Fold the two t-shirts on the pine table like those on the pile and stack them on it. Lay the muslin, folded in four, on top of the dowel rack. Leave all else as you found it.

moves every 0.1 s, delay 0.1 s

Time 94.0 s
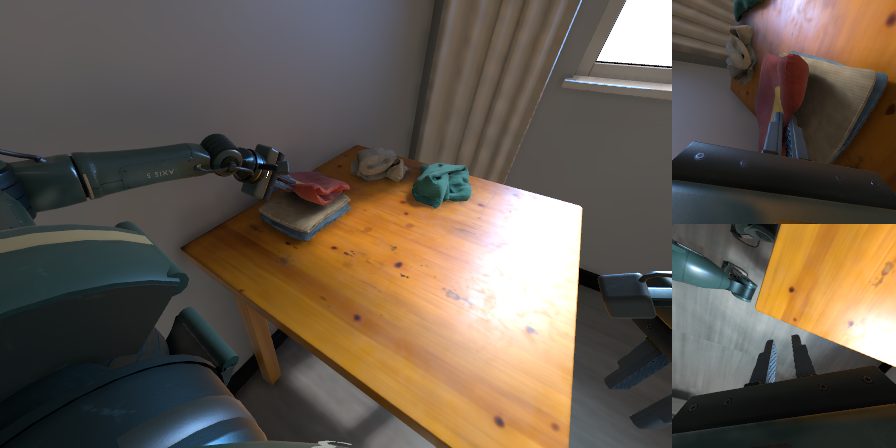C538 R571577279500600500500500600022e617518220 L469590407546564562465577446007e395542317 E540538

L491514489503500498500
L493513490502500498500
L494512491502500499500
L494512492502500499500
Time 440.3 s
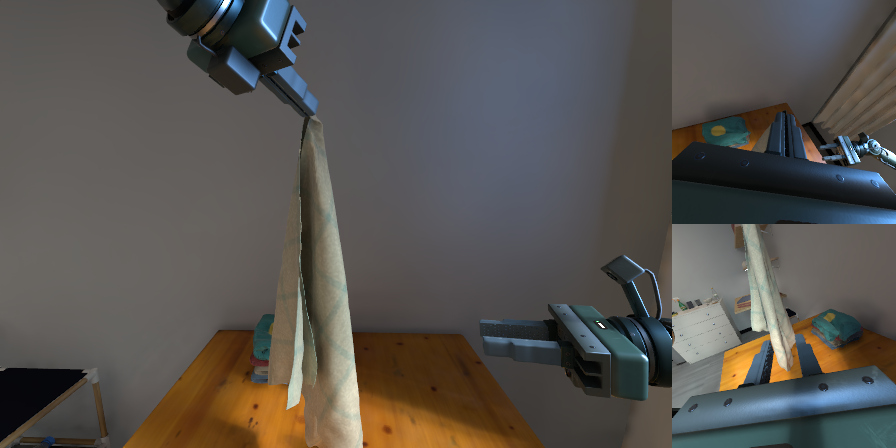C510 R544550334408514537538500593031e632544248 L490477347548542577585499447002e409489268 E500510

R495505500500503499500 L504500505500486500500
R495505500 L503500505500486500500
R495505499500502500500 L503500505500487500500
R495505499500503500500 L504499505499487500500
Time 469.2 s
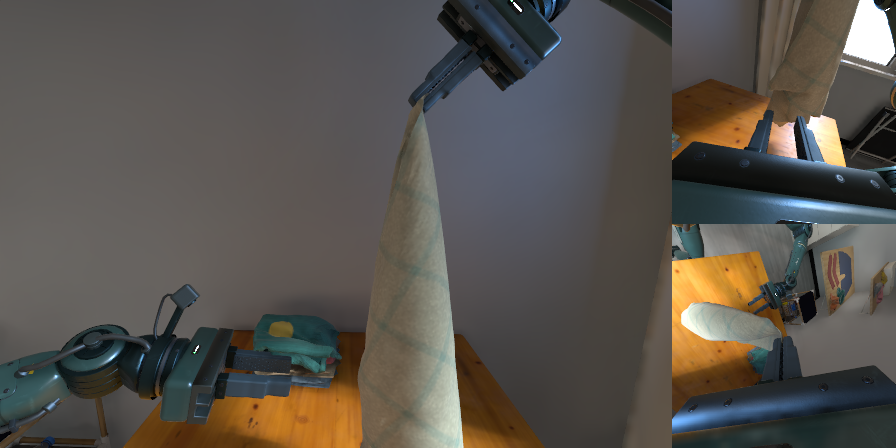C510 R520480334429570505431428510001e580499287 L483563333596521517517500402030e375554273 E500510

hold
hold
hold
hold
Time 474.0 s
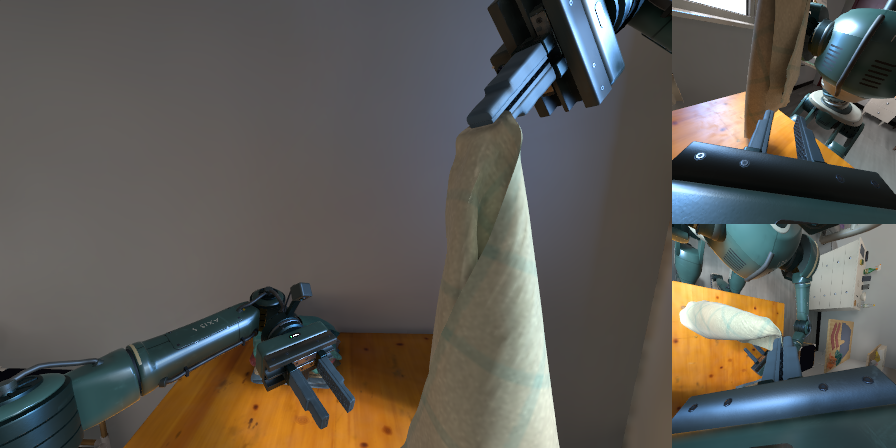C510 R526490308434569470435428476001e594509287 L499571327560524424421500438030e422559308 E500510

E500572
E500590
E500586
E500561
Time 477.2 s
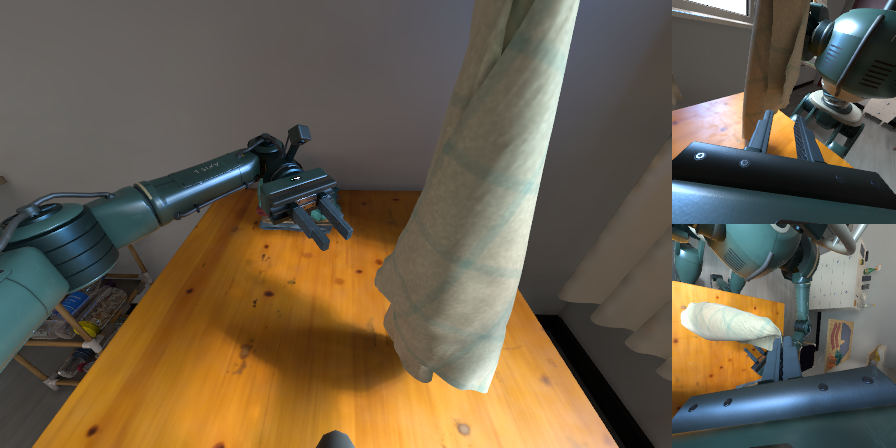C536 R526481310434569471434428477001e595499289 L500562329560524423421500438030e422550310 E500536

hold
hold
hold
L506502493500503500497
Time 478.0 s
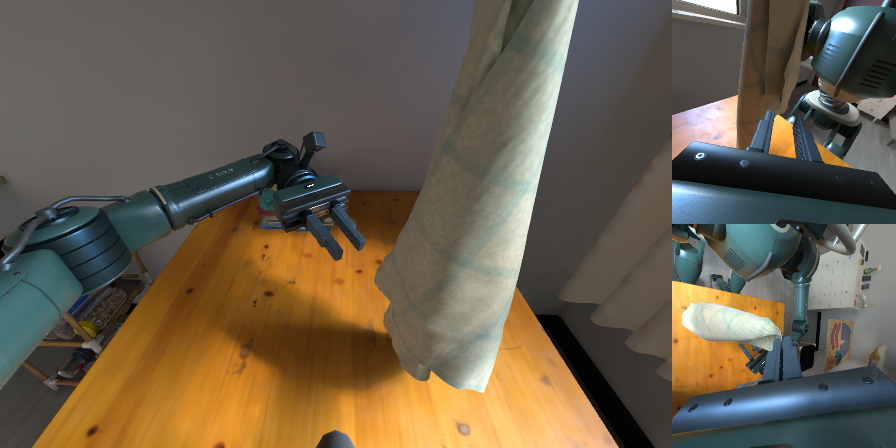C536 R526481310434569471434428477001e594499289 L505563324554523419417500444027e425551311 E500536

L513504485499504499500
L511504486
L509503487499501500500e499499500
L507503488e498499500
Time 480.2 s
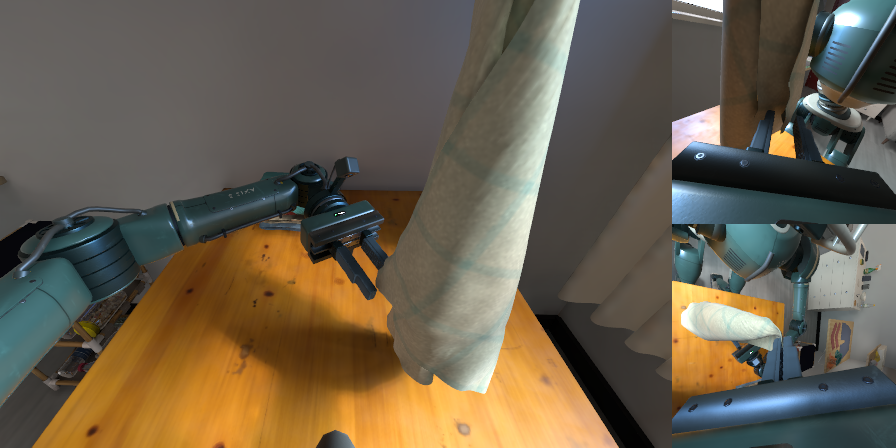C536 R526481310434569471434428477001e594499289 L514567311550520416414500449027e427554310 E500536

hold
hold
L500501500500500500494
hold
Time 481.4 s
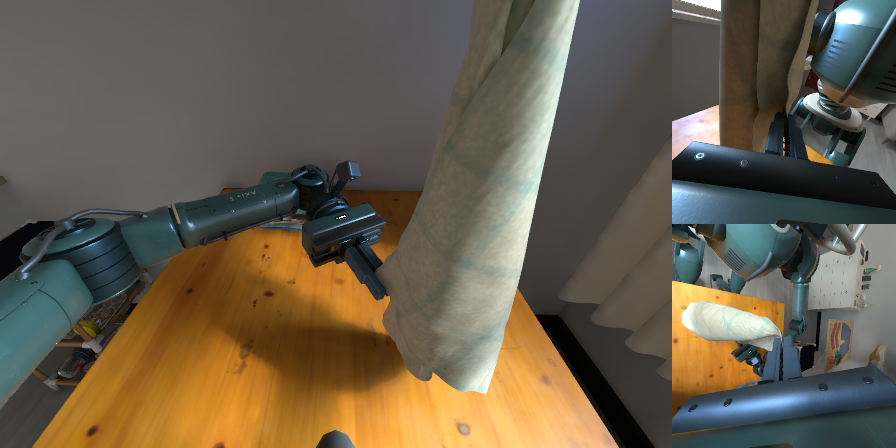C536 R526481310434569471434428477001e594499289 L515568310550520416414500449002e427555310 E500536

hold
hold
L500500500500500500497
hold
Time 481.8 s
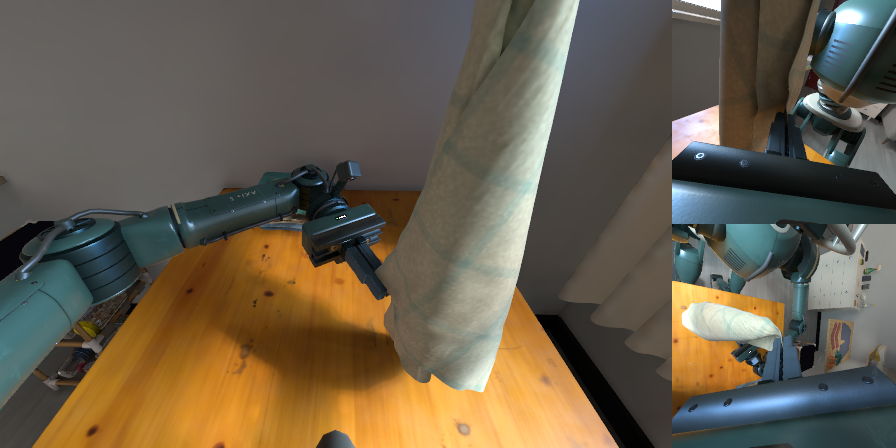C536 R526481310434569471434428477001e594499289 L515568310550520416414500449002e427555310 E500536

hold
L500500500500500500504
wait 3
R502501501499506499500 L491496502502496501500
R503503502497512499500 L481492504503492502500
R503504502497515499500 L476489504503490503500
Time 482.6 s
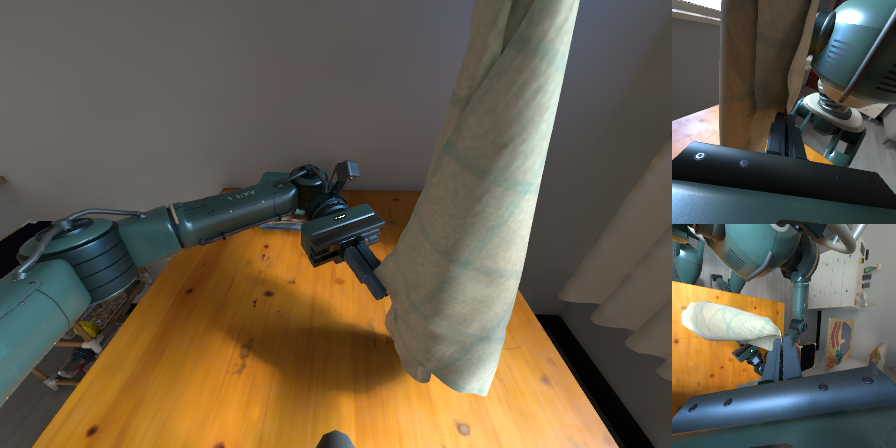C536 R526481310434570472433428479001e595499288 L513567310552522417415500447002e425554310 E500536

R504504503497515499500 L477490504502491503500
R504504503497515499500 L478490504503491503500
R504504503497515499500 L478491504503491502500
R504504502497515498500 L478491504503491502500e470488486
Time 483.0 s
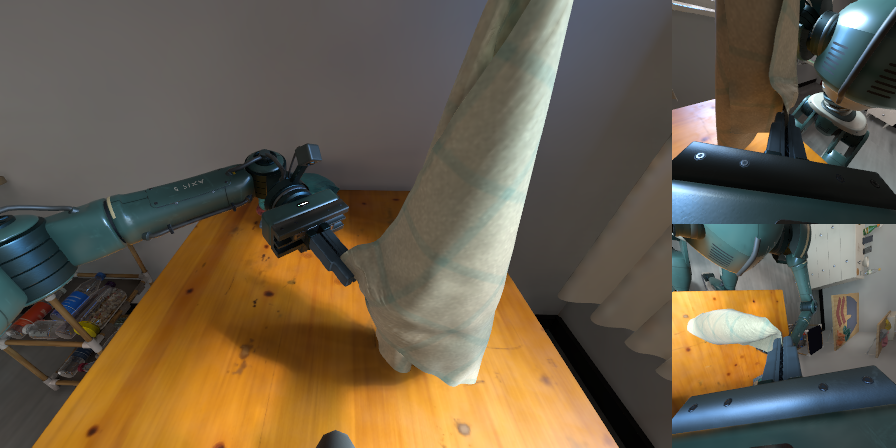C536 R528483311430570485430429498001e601501284 L503563312562527427424499435002e410551306 E500536

R504504503497515498500 L478490505503490503500
R504504503497515499500e510499487 L478490505503490503500
R504504502497516499500 L477491504502491503500
R504504502496516499500 L478490504502491503500
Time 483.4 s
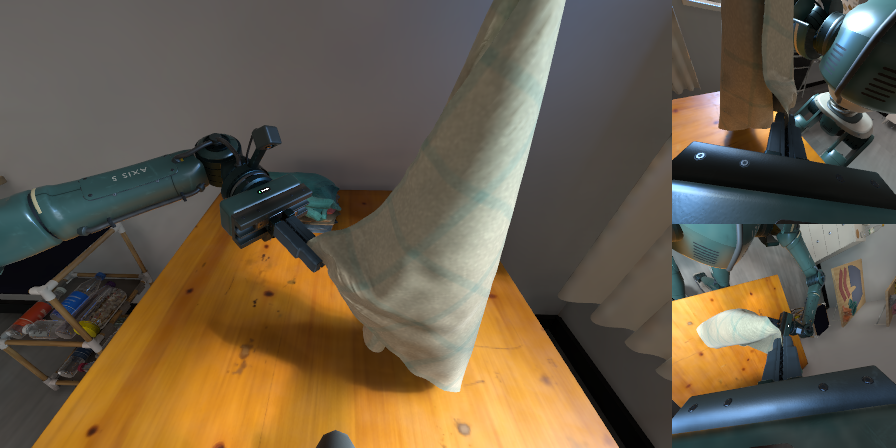C536 R530484312430571497430431517001e606501279 L494558314571533438434500425002e397546299 E500536

R504505503497515499500 L479489504503490503500
R504506503497513499500 L480488504505489503500
R504506503497512498500 L482487504507489504500
R505507504497512498500 L483487503508489505500
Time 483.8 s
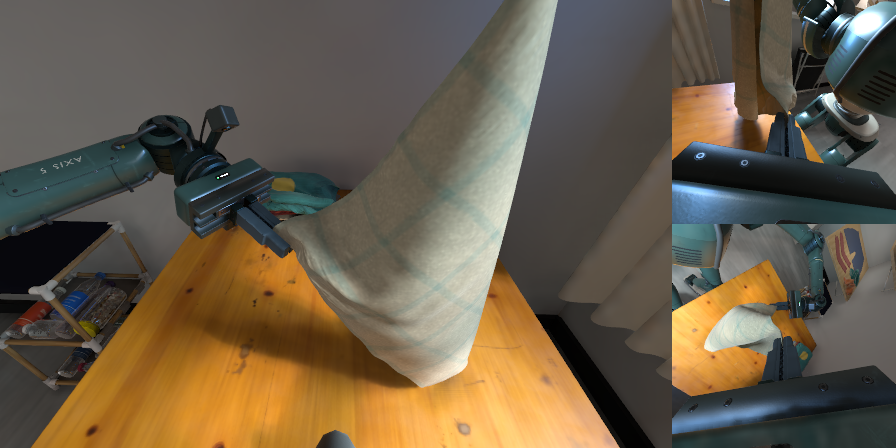C536 R531486313431572510435433536001e609501275 L484553316578539451447501415002e387542291 E500536

R505508504498512499500 L483486503508488505500
R505507503498512499500 L484486503509488505500
R504507503497512499500 L484486503509488505500
R504508503497512498500e504498491 L484486504508487505500e486486478
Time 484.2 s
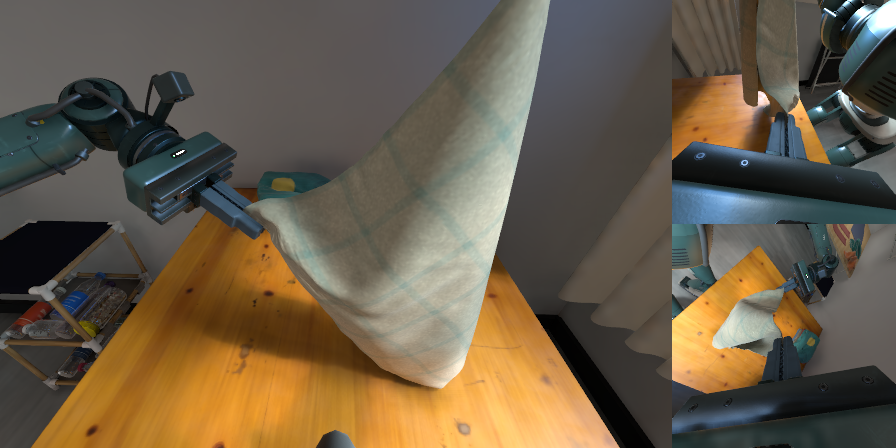C536 R533489315436574519441436549001e612501272 L477547317582550471462509408002e379537282 E500536

R504508503498512498500 L483485504508487505500
R505507503498511499500 L483485503508488505500
R505508504497511499500 L484486503508488505500
R505508504497512499500 L485486504508488505500
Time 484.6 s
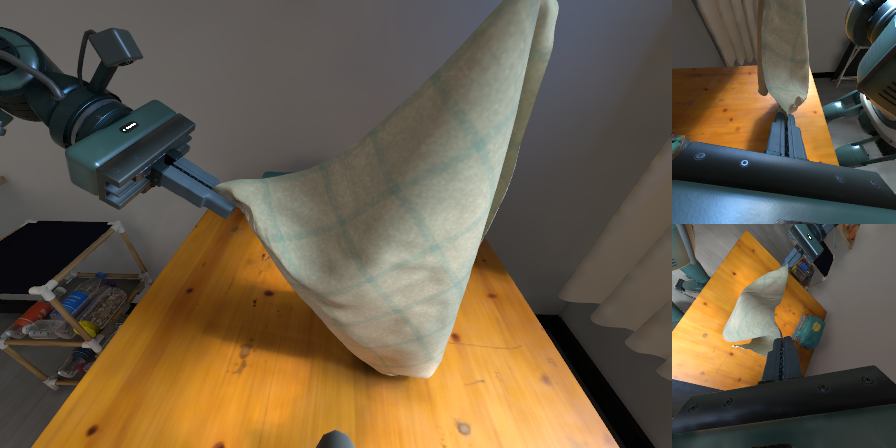C536 R535493316441576527449439561001e613501269 L469541319581558493479518404002e374532272 E500536

R504508503498512498500 L485485503508488506500
R504508503498512498500 L486484503508489507500
R504509503498513499500 L487484504507490508500
R504510503497514499500 L489483504506491510500
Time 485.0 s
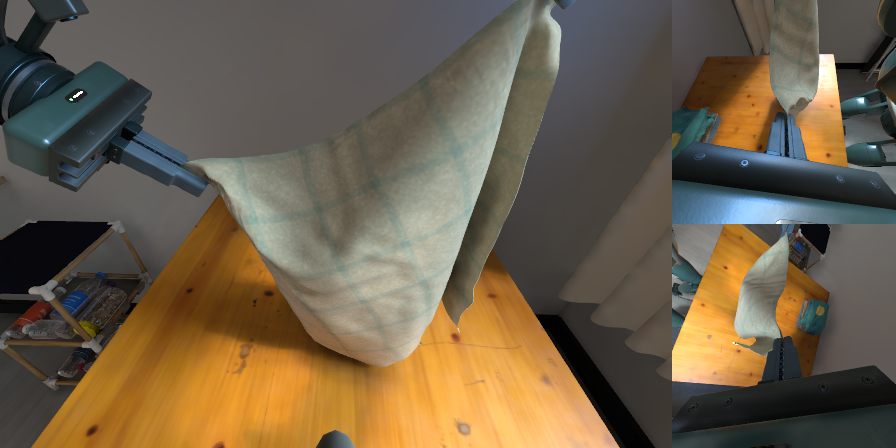C536 R537496318449579534460443572001e614501267 L463534320575565514493528404002e371529266 E500536

R504511502497514499500 L490481503505492512500
R504511502498515499500 L491480502505493513500
R505511502498515499500e501496493 L492480503505493513500
R504510502498514499500e500495493 L492481503505492513500
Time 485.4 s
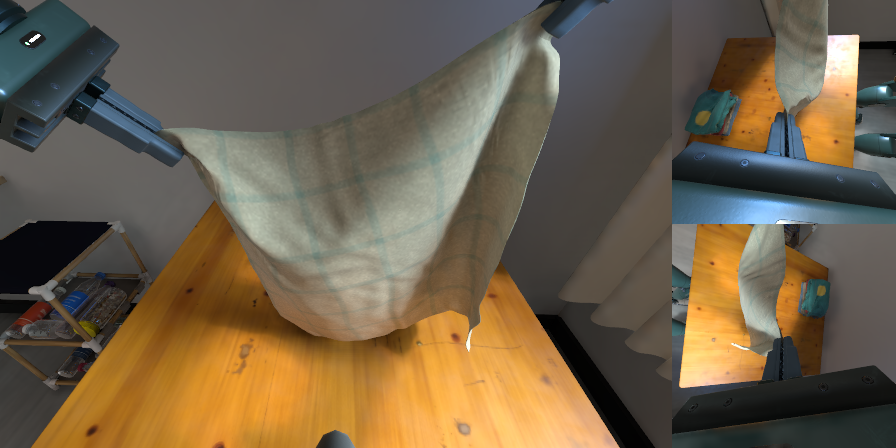C536 R539501319458581541476446581001e615500265 L458526321561574528499535406002e373523267 E500536

R504511502498514499500 L492481503505492513500
R504511502498515498500 L492480503505493513500
R504511502497515498500 L493480503505493513500e512476503
R504511502497515499500 L493481502505493513500
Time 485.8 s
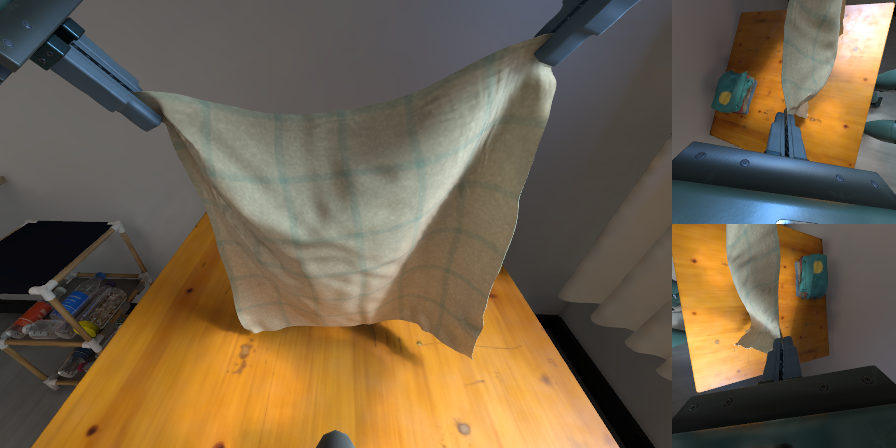C536 R541506320469583547493449586001e615498263 L455517322542582539502542409002e377514270 E500536

R504510502498514499500 L493482502505493512500
R502506501499508499500 L496489501503496507500
L498496501
hold
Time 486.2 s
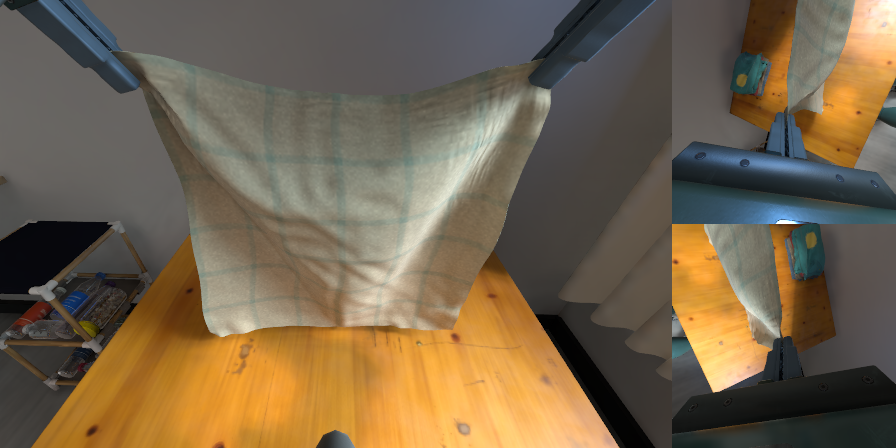C536 R542510320480585549508452587001e613497263 L452510323524585547503548412002e382505271 E500536

L500500500
hold
hold
hold
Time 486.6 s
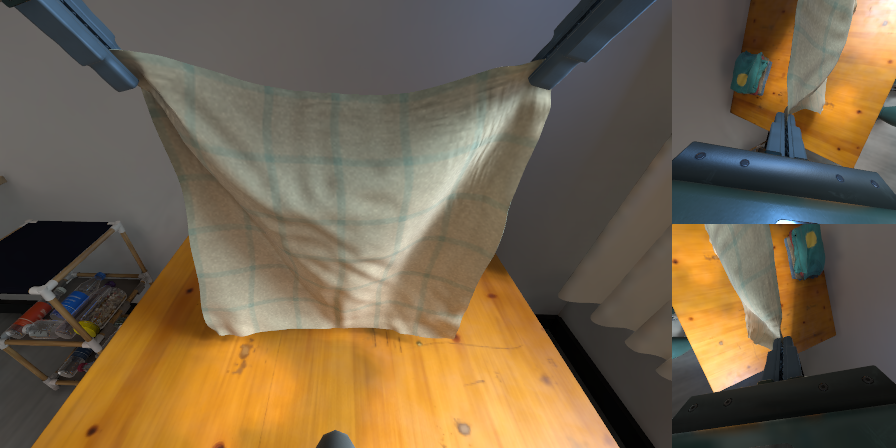C536 R542510320480585549508452587001e613497263 L452510323524585547503548412002e382505271 E500536

hold
hold
hold
hold
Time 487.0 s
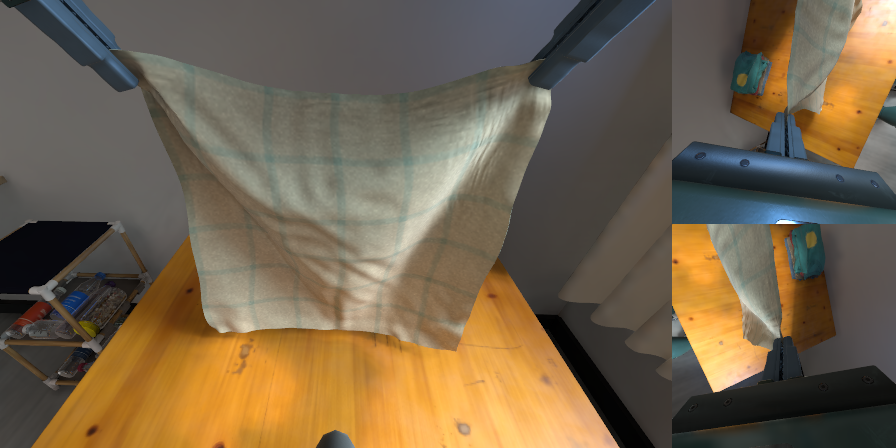C536 R542510320480585549508452587001e613497263 L452510323524585547503548412002e382506271 E500536

hold
hold
hold
hold
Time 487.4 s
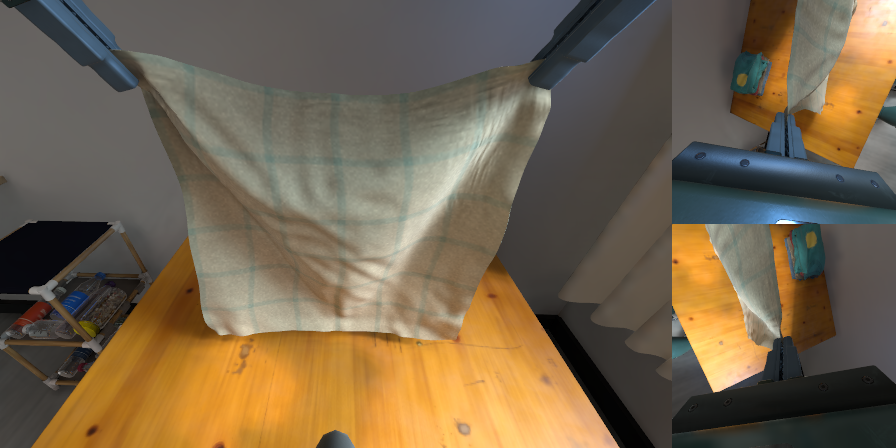C536 R542510320480585549508452587001e613497263 L452510323524585547503548412002e382506271 E500536

hold
hold
hold
hold
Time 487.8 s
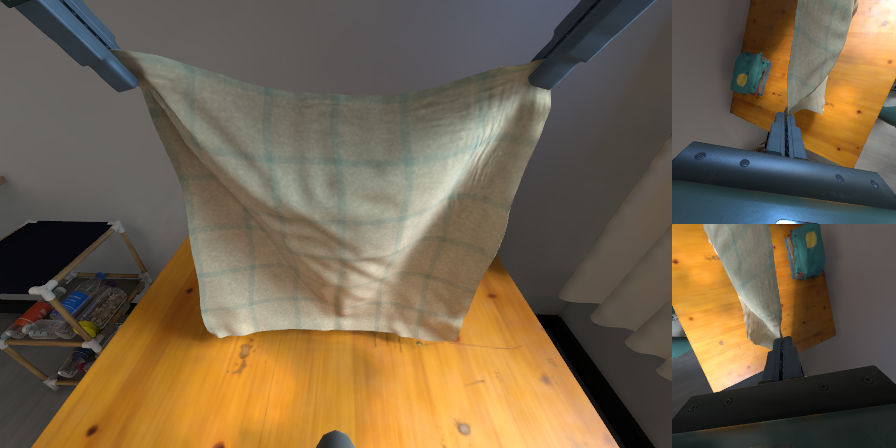C536 R542510320480585549508452587001e613497263 L452510323524585547503548412002e382506271 E500536

hold
hold
hold
hold
R501503499 L497504499
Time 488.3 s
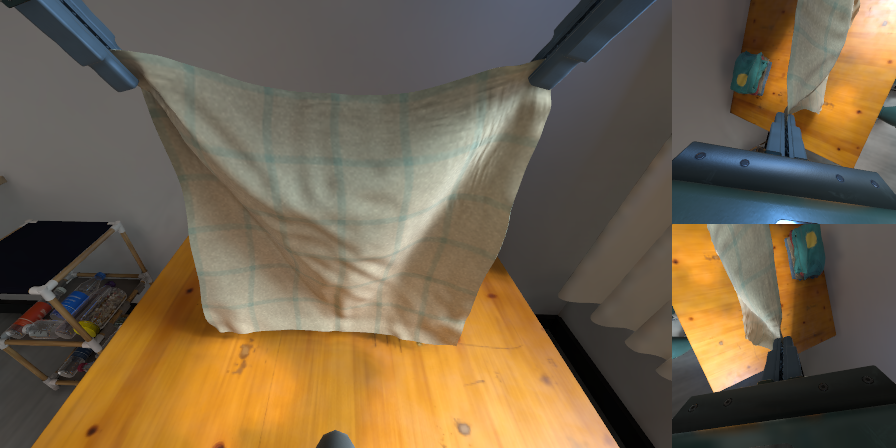C536 R542510320480585549508452587001e613497263 L452510323524585547503548412002e382506271 E500536

R501507498 L494507498
R501508497 L492508498
R502508498 L492508499
R502508504499501501500 L494508505
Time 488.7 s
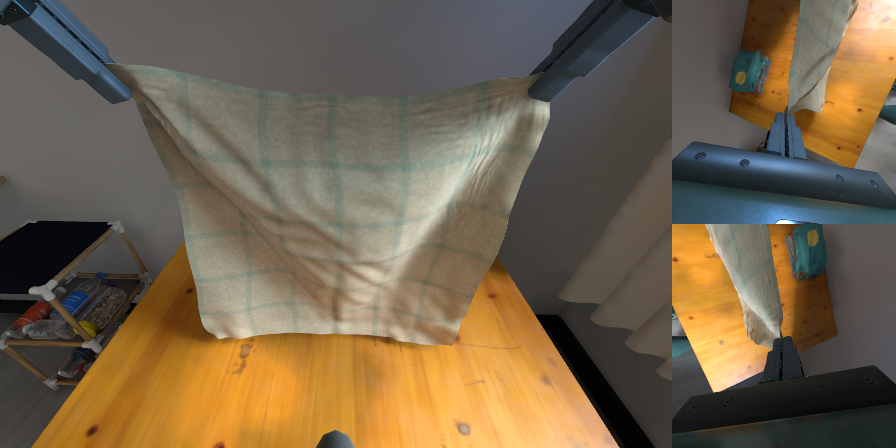C536 R543513319480585549508452587001e615498263 L450513322525585547503548412002e380508269 E500536

R501508511 L497508511499500500500
R501508515498500500500 L499508515498500500500
R501509516 L500508516498500500500
R501508516499500500500 L501508516
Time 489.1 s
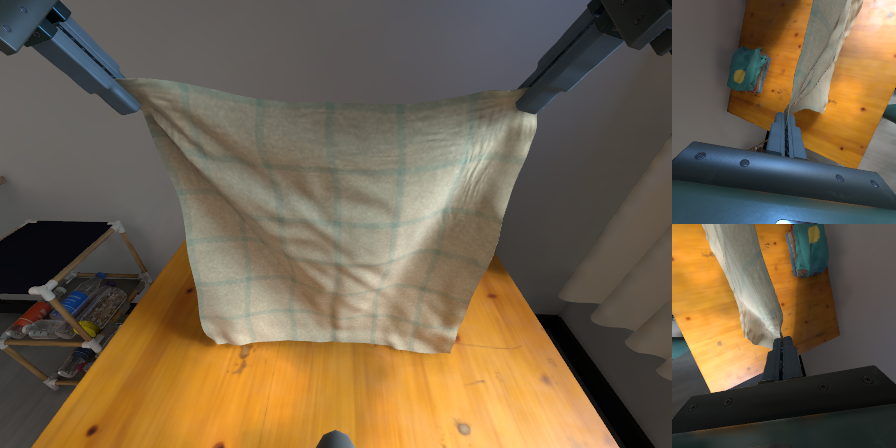C536 R543516324479586547508454588001e615499265 L448517327525586545503546411002e379510270 E500536

R501508516499500500500e497499505 L501509516499500501500
R501509518498500500500 L501510517498500501500
R501511519 L501511519498500500500
R500513520498500500500 L501512520
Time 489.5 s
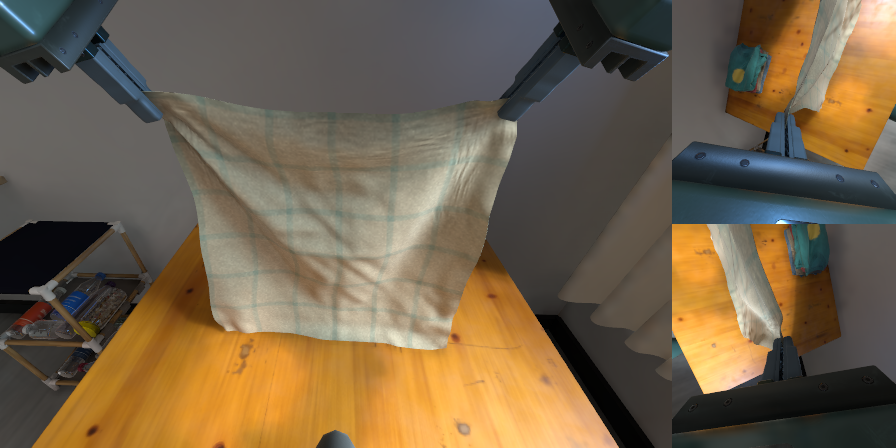C536 R544520331479587545508456589001e613500268 L449521335524587543502544410002e381511274 E500536

R501513521 L501513520499500500500
R501513521499500500500 L501513521498500500500
R501513521498499500500 L501513521e506501509
R500513521498500500500 L501513521499500500500e506500508
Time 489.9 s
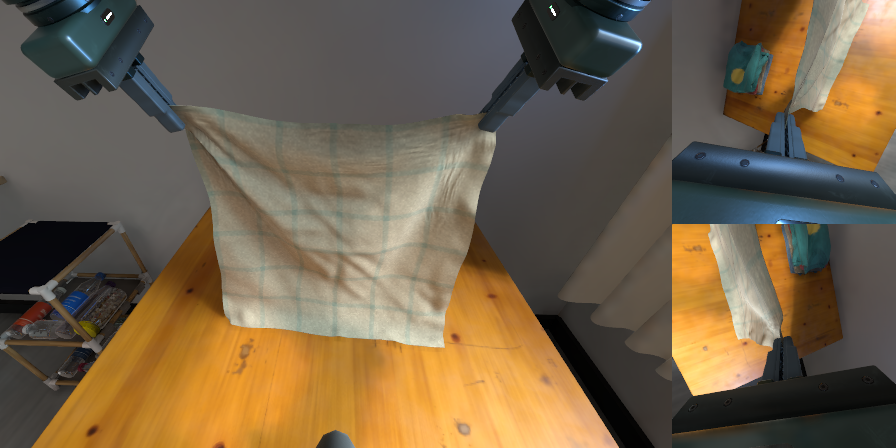C536 R544526340479588543508458590001e612501272 L449527344524588541502541409002e383512278 E500536

R500513521499500500500 L501513520499500500500
R501514520499500500500 L501514521498501500500
R501514520 L501514520
R501514520 L501514520
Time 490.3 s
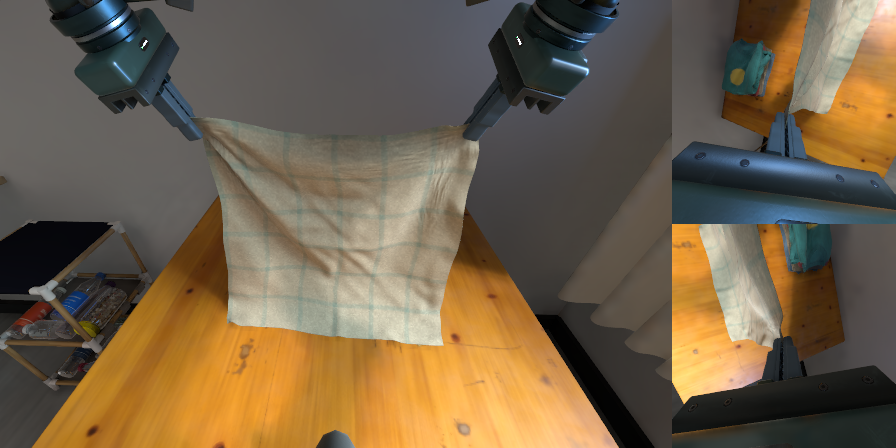C536 R544532349479589541508460591001e609503278 L449533353524589538501539408002e386513282 E500536

R501515520 L501515520
R501515520 L501515520
R501516520e493503509 L501515519
R500516520 L501515519
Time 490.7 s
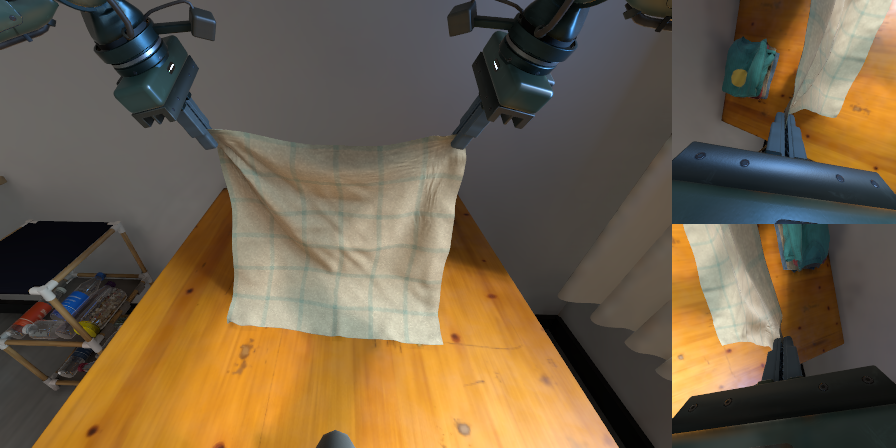C536 R545539358479589541507460591001e607506282 L449539361524589538501539408002e389516287 E500536

R500514519 L501515520
R501515520 L501515520
R501515520 L501516520
R501516520 L501516520
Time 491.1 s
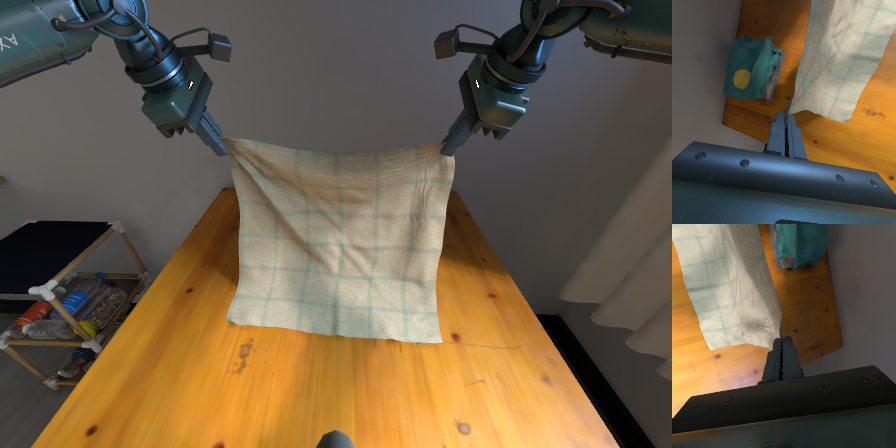C536 R545545367479589540507460591001e604507287 L450546370524589539501539408002e392518291 E500536

R500515519 L501515520501499499500
R500515519501500500500 L501515519502499499500
R501515520502500500500 L501515519
R501516520502501501500 L501516519502500500500e509505509
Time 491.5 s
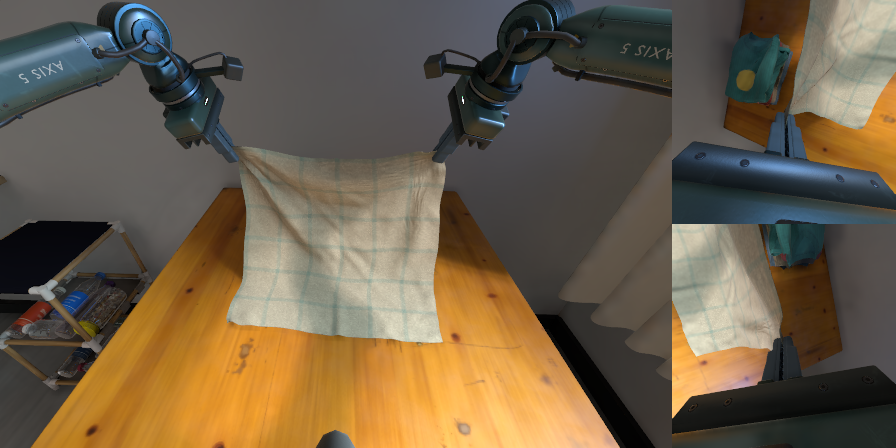C536 R545552375479589541507459591001e601511292 L450552378524588540502541409002e396521295 E500536

R501516520502501501500 L501516520502500500500e509504508
R500516519502500500500 L501515520502500500500
R501516519502500500500 L501516520502500500500
R501516520502500500500 L501516519502500500500
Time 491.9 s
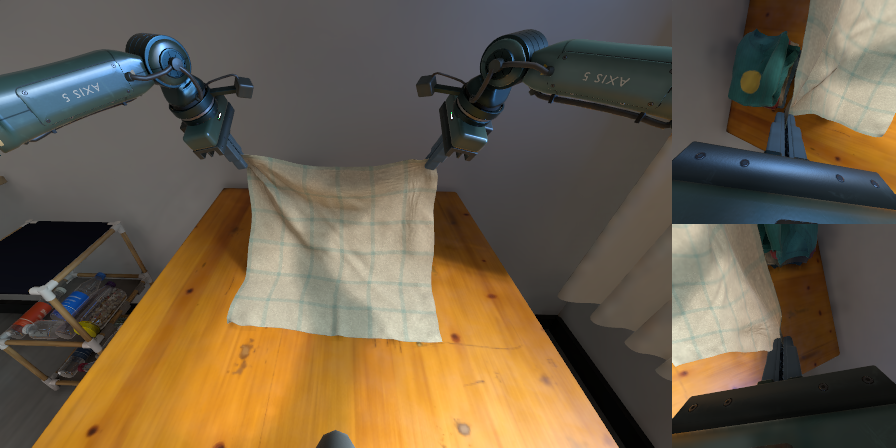C536 R545559384479587544508457590001e598515296 L450560387524587542502543410002e400524299 E500536

R501514518 L501514518
R500509511 L501509511501499499500
L501503504
hold
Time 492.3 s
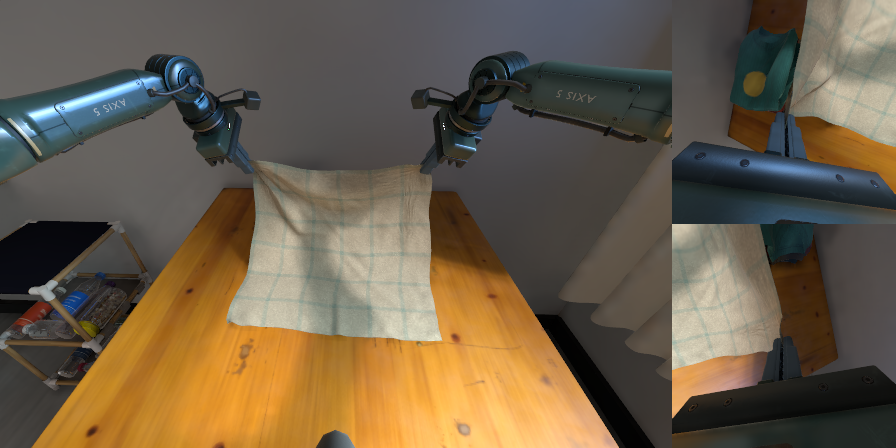C536 R545564390479587545508456589001e594518300 L451565393524587544503544410002e404527302 E500536

hold
hold
hold
hold
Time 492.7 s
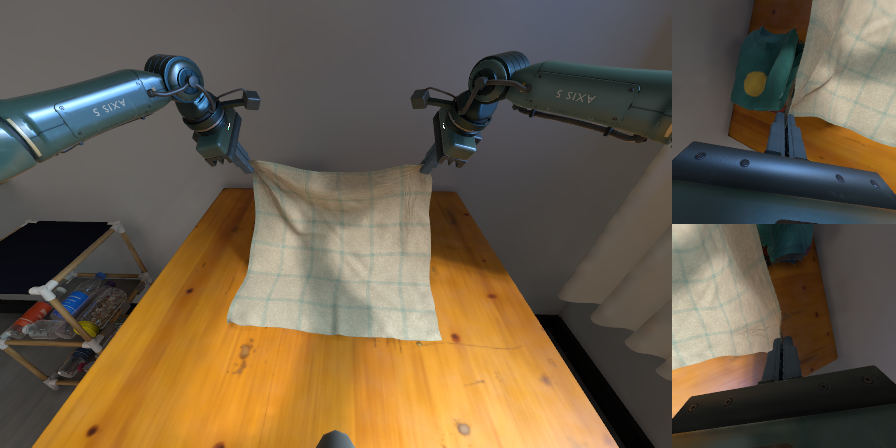C536 R545564390479587545508456589001e594518300 L451565393524587544503545411002e404527302 E500536

hold
hold
hold
hold
R500504493 L499504494499500500500
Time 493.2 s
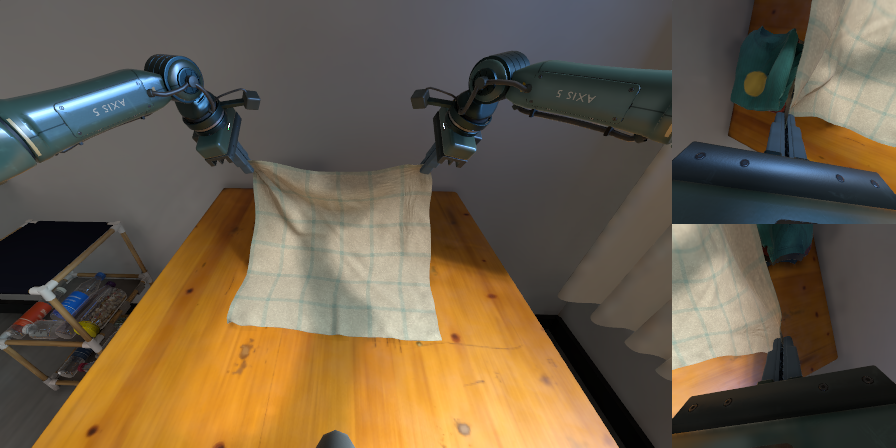C536 R545564390479587545508456589001e594518300 L451565393524587544503545411002e404527302 E500536

R500508485498500500500 L498508488498501500500
R500509482 L498509486498501501500
R500510481497500500500 L498510486498500501500
R500511480e511498491 L498510483498500500500
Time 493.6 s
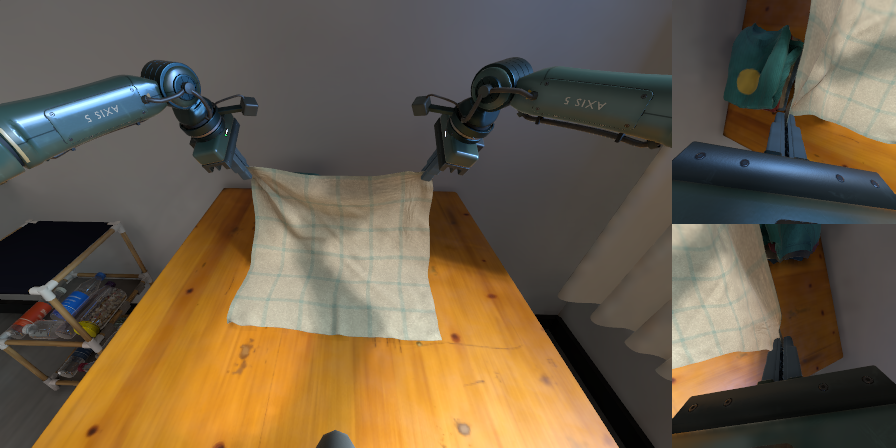C536 R545567385479587544508457590001e598518298 L450567389524587542502543410002e401528300 E500536

R500511478e512496489 L498511481
R499510476 L498511479
R500511476 L499511479
R500511476 L499511478
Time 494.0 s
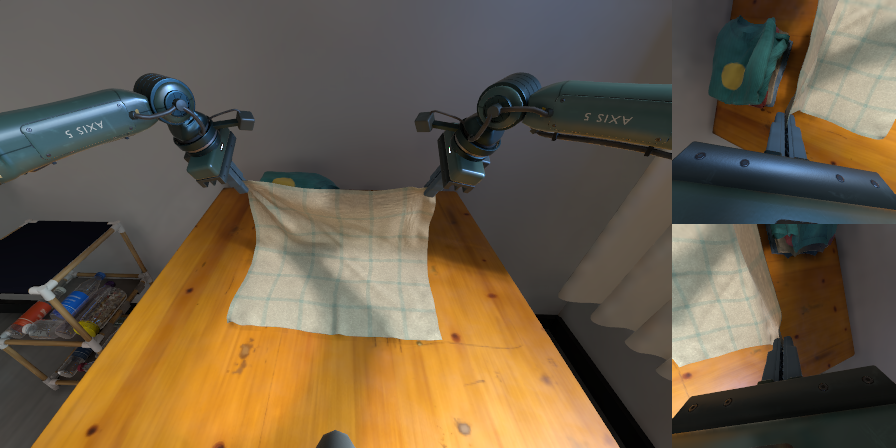C536 R545571375479588542508458591001e603517293 L449571381524588541502541409002e395529296 E500536

R500512477 L499512478
R499513477 L498513479
R499514478500500500500 L499514480501500500500
R500515479501500500500 L499515481e488501488
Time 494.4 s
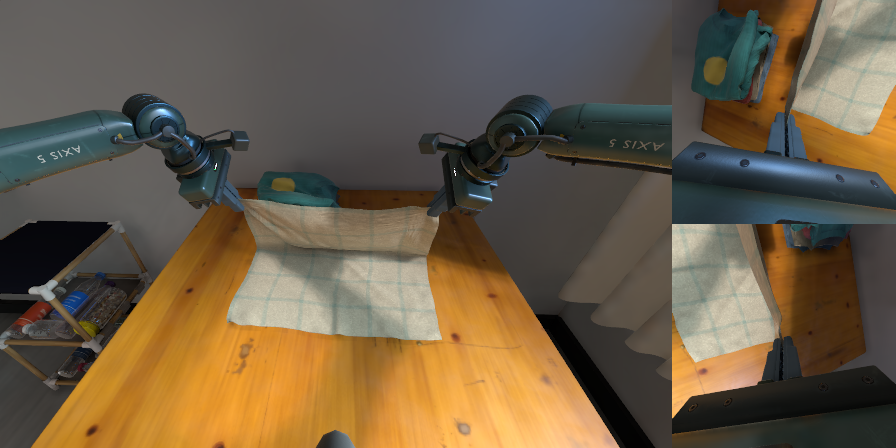C536 R545576365479588542508459591001e608518288 L449577372524588540502541409002e388531291 E500536

R500516479 L499516481501500500500
R500517480501500500500 L499515481501500500500
R499517480 L499517481501500500500
R499517480501500500500e507503493 L499517482501499500500
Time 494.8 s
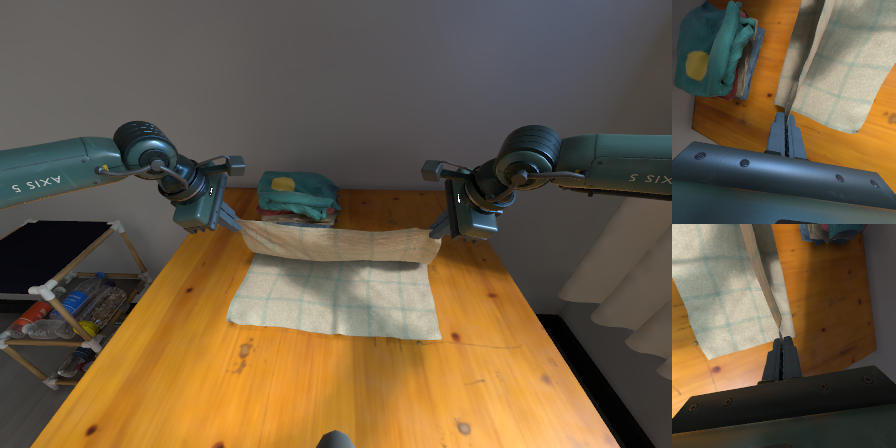C536 R545583356479587544508457590001e613520284 L449583363524587542502543410002e383533286 E500536

R500517480502501500500e507503493 L499517482501499500500
R500516482 L499516483502500500500
R500517485502500500500 L499516485502500500500
R500517486502500500500 L499517487502500499500
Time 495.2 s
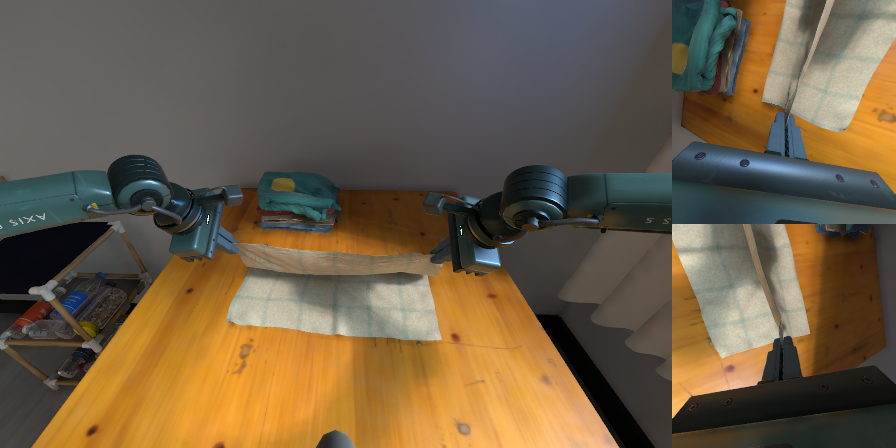C536 R545590347479586546508455589001e616523282 L448591356524586544502545411002e379536281 E500536

R500517487502501500500 L499517487503500499500
R499517487503501500500 L499516487503499500500
R499517487503500500500 L499517487503499500500
R500516486502500500500 L500516488503500500500
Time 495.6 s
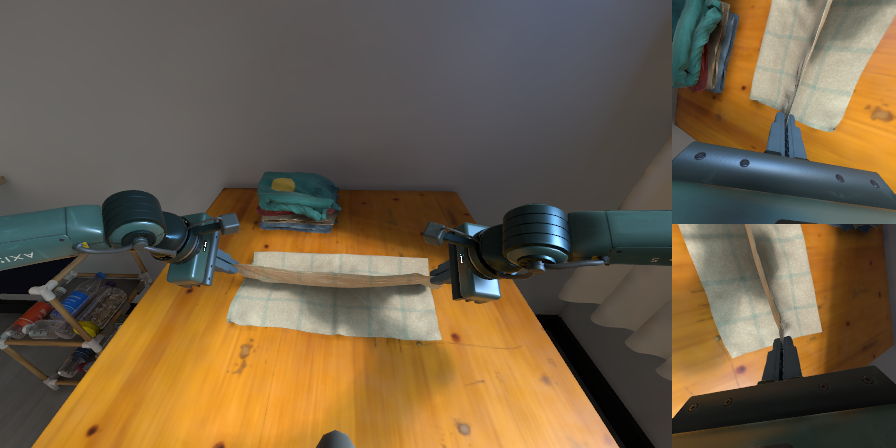C536 R545598342480585549509452587001e618527280 L448598350524585548503548412002e376539278 E500536

R500516487502500500500 L500516488503500500500
R500515490503500500500 L499515490503500500500
R500514492503501500500 L499513492503499499500
R500513492503501500500e504517497 L500512493503499499500
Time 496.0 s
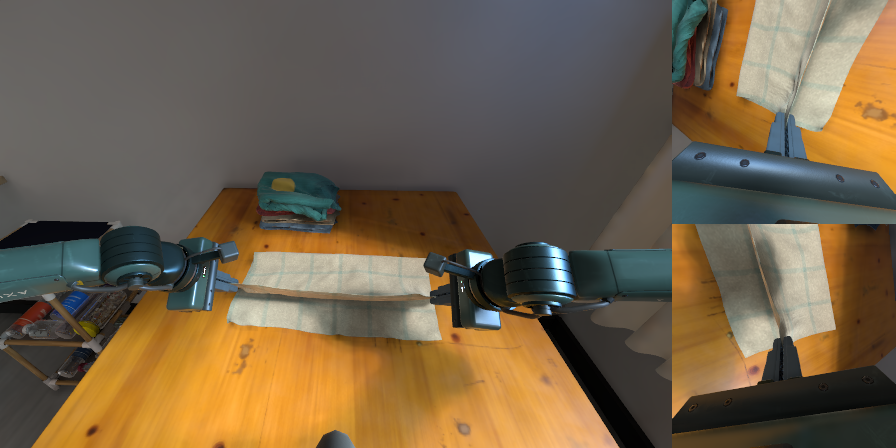C536 R544605336479583552509448585001e620532279 L448605344524582551503552415002e374543274 E500536

R500512492504501500500e505517496 L500513493503500500500
R500512493504500501500e502513497 L500513493503500500500
R500511494503500500500 L499511493503499500500
R500508496 L499507496
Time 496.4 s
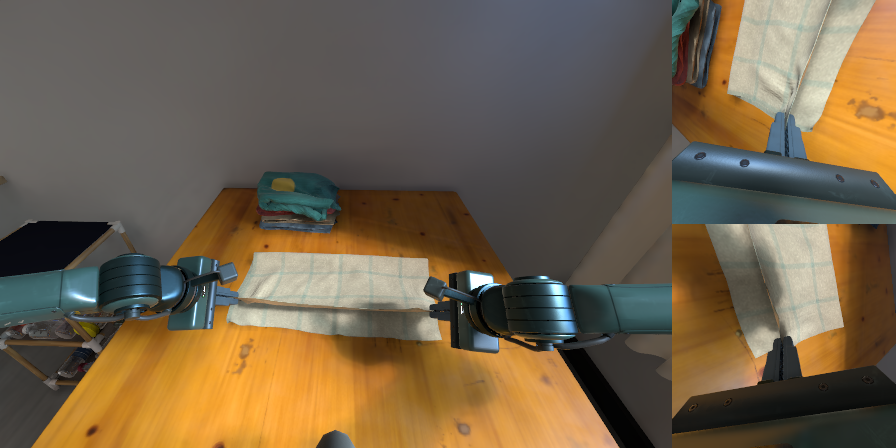C536 R544611332479579557510443582001e621539278 L448611341525580555504556417002e373546272 E500536

L500502499501500500500
hold
hold
R500500500501500500518 L500500500500500500518
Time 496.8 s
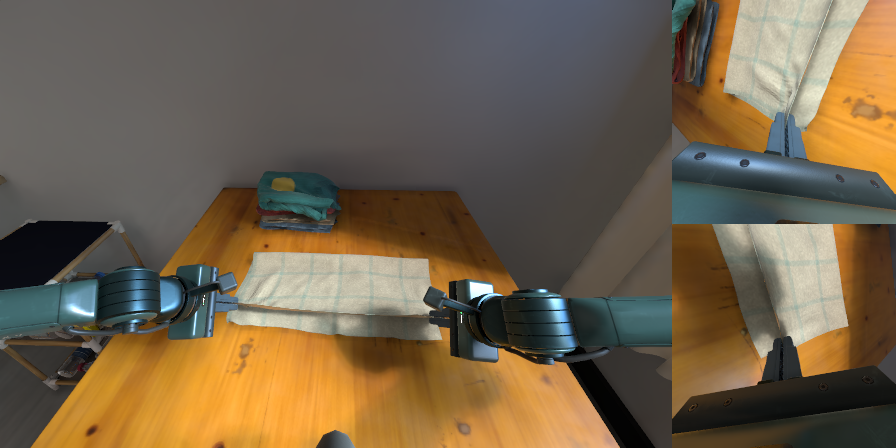C536 R544612332480579558509443582001e621539278 L448612340524579557504557418002e373547272 E500536

hold
hold
hold
hold
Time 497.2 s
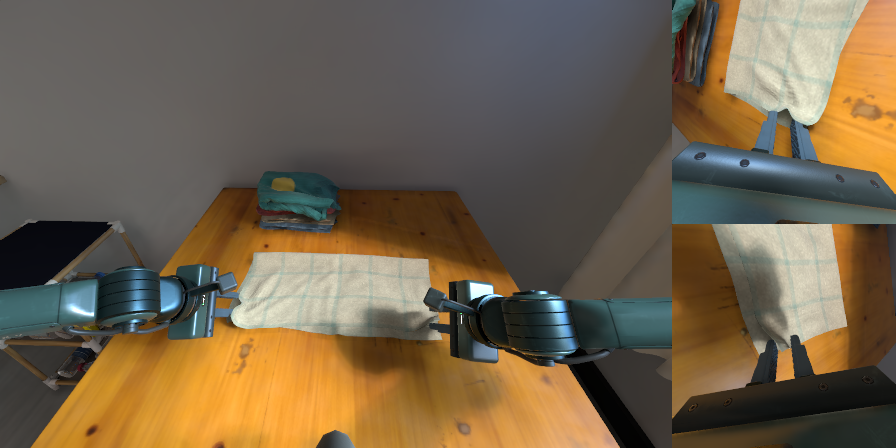C536 R544612332480579558509442581019e621539278 L448612340524579557504557418020e373547272 E500536

hold
R500500494496500500500 L500500494497500500500
R500500488493499500500 L499501487494501500500
R500500485492499500500 L499501484492501501500
R499501485492499500500 L499500484491501501500
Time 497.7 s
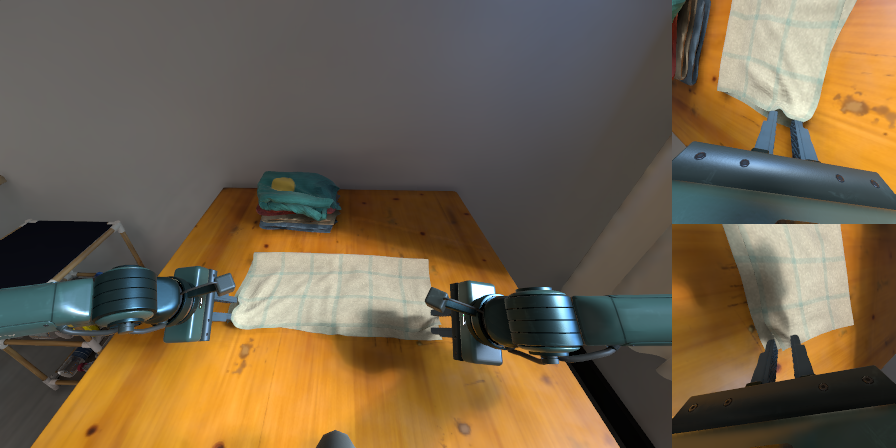C536 R544612328479582553509448585019e622538277 L448613337525582552504553415020e372546271 E500536

R499500485490499500500 L500499483489501501500e501491502
R499497485487499500500 L499497483488502501500
R499492488487499499500 L500492487488502501500
R498486491488498499500 L501487492488501501500
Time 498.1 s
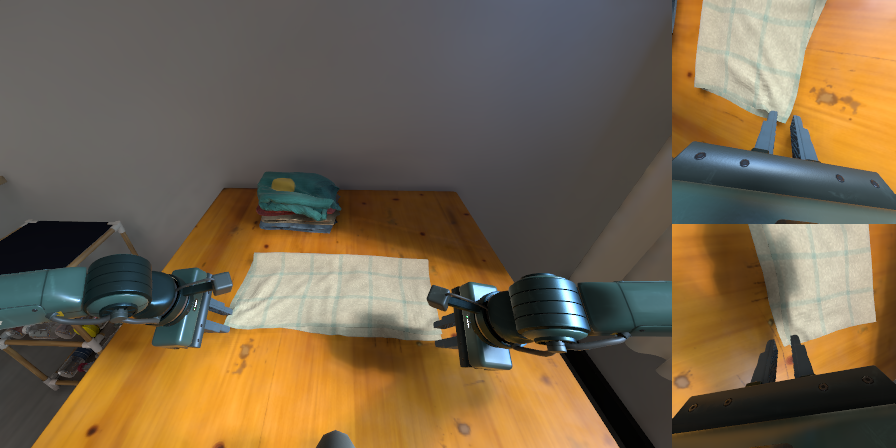C536 R544611322479590539508462592019e622536277 L447612330524590537501538408020e372543271 E500536

R497480495489498500500 L503480498488501501500
R496476499490499501500e496482502 L504476501489502501500
R496474500490499500500 L504474502490502501500
R496476500491499500500 L504476502491501501500
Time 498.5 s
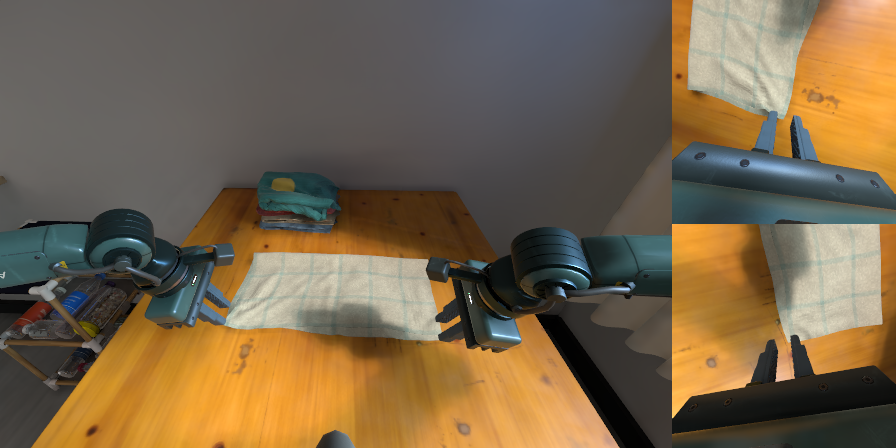C536 R543602320478595524506477597019e620529278 L449603329524595522499522403020e374539274 E500536

R497485499494499500500 L503485502
L501495501498500500500
hold
hold
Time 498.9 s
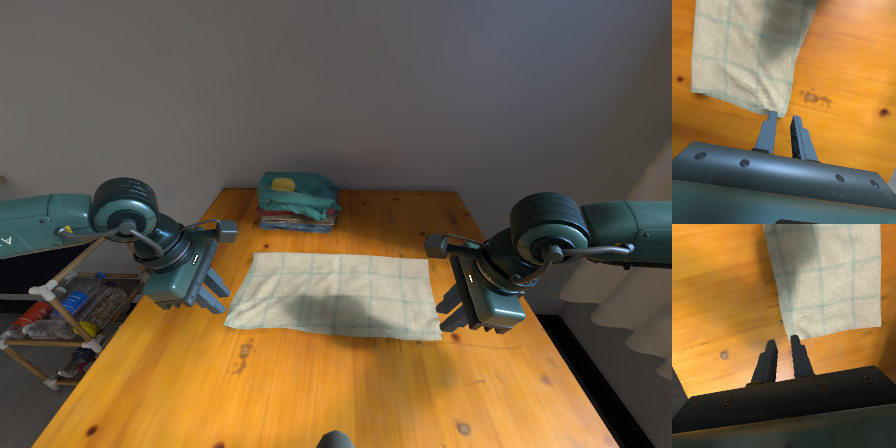C536 R542597320478596517505484599019e619526279 L449597330523596515499516401020e376536277 E500536

hold
hold
R493499501498508500518 L508499509499493500518
R486499502497515500500 L516498518498486501500
R484500503496517500500 L519498523497483501500
